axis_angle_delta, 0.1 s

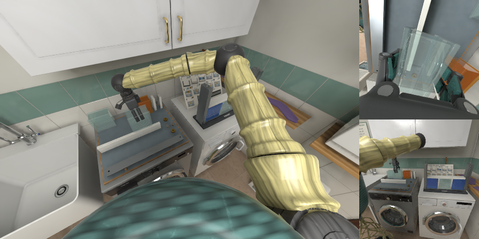R 687 176 1053, 7 -7 -100, 93 37 4, 80. Base. Head -8 48. Camera 129 -11 1593, 66 -9 -75, -14 -99 0

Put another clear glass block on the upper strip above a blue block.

position: 0.8 -5.4 1.9; rotation: 0.30 -0.86 0.41 1.2; gripper: 7.0
head: 0.0 -0.1
